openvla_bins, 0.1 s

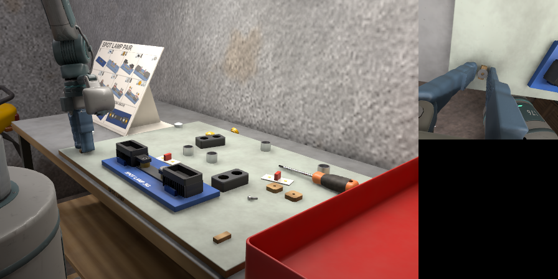R -320 19 1032, 9 98 18, 63 8 -77, 24. Base. Camera 362, 0 -95 -30

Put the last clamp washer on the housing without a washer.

128 128 128 128 128 128 68 128 128 128
